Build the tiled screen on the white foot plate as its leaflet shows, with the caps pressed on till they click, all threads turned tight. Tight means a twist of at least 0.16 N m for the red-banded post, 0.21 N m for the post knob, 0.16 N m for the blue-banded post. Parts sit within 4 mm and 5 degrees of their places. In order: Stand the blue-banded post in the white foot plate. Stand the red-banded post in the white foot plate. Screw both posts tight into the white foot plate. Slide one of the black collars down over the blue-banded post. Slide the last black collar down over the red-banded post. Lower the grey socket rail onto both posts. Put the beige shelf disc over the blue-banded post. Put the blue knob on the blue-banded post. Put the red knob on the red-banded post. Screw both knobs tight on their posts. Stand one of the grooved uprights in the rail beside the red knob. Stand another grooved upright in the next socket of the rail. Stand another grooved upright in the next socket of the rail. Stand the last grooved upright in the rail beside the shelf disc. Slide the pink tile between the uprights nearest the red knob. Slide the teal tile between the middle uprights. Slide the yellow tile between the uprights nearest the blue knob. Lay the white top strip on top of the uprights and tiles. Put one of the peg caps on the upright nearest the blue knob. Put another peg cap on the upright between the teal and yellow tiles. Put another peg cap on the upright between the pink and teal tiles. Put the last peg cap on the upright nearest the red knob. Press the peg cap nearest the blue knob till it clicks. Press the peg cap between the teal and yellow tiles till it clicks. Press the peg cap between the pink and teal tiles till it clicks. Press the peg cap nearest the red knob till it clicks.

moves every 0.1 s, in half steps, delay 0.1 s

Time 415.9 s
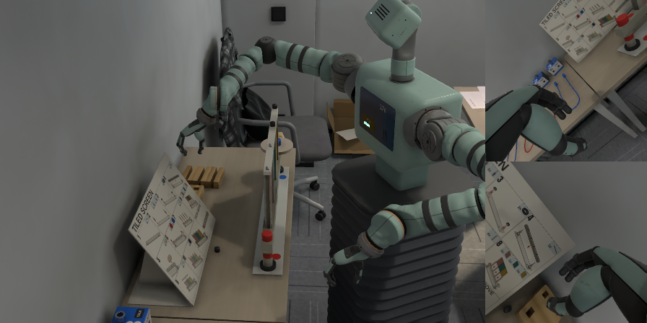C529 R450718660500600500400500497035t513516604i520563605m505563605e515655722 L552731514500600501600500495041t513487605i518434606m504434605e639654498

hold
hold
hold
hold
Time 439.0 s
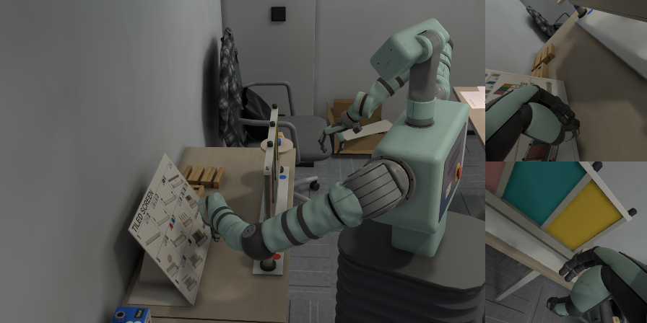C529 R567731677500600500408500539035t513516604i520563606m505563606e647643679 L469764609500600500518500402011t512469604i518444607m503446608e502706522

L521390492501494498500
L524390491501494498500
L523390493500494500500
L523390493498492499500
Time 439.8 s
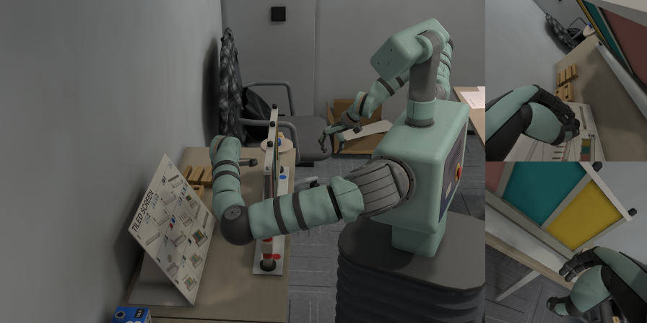C529 R567731677500600500408500539035t513516604i520563606m505563606e647643679 L478717607499600500527501404011t512469604i518444607m503446608e491686512

L531392491498492499500
L540398489499490497500
L552406485500486500500
L573428481500478500500
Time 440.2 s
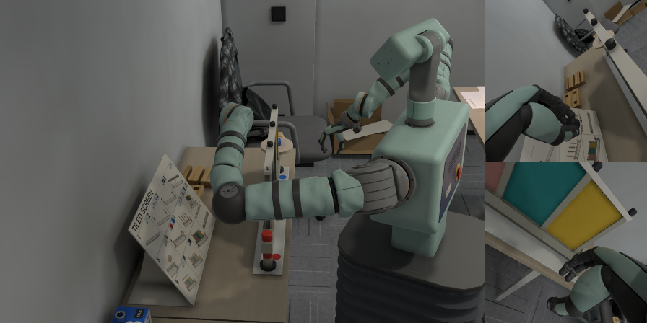C529 R567731677500600500408500539035t513516604i520563606m505563606e647643679 L486694605500600500534500406011t512469604i518444607m503446608e488672512

L589454477501474498500
L593482475501474498500
L585506477498476499500
L553524486498484499500
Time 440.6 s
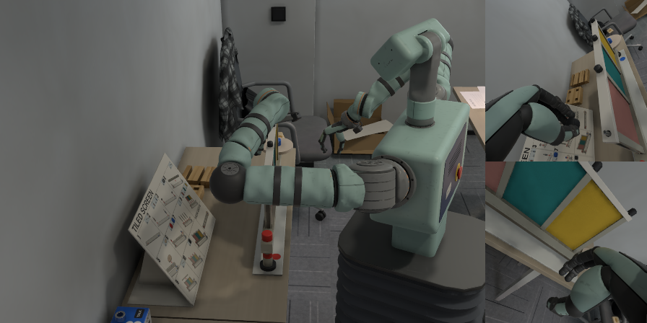C529 R567731677500600500408500539035t513516604i520563606m505563606e647643679 L505687601499600501552501414011t512469604i518444607m503446608e487658512

L523534493
L508526495499498497500
R498496496
hold
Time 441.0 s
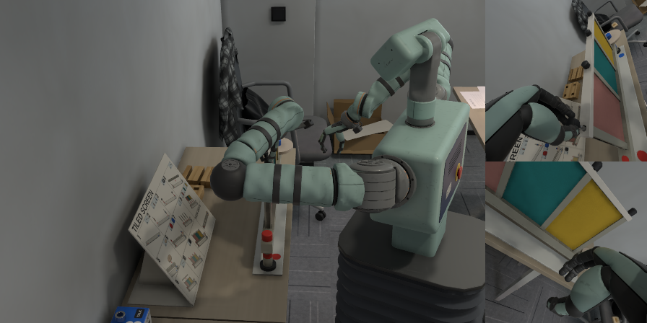C529 R567731677500600500408500539035t513516604i520563606m505563606e647643679 L510692600500600500556500417011t512469604i518444607m503446608e487658515

hold
L502502497
L501510498
L501514498
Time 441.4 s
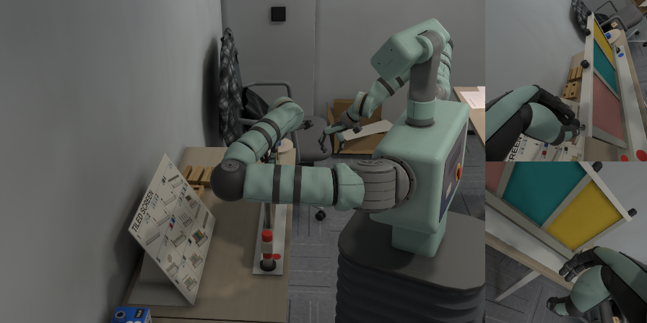C529 R567731677500600500408500539035t513516604i520563606m505563606e647643679 L510693599500600500556500417011t512469604i518444607m503446608e487658515

L499514497
L500512496
L502510497
L502506497
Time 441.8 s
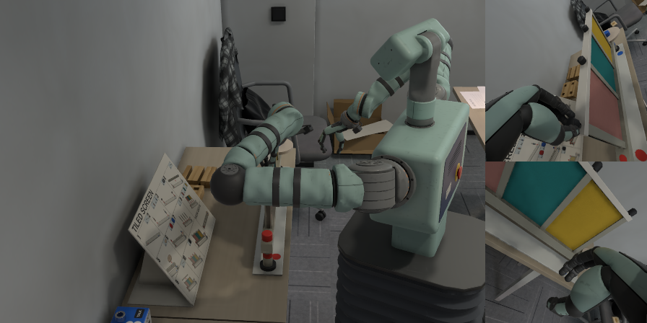C529 R567731677500600500408500539035t513516604i520563606m505563606e647643679 L510697600500600500556500417011t512469604i518444607m503446608e487661514

hold
hold
hold
Rt500504501i500494500m500494500 Lt499500500i500502499m500502499
Lt500499500i500501500m500501500
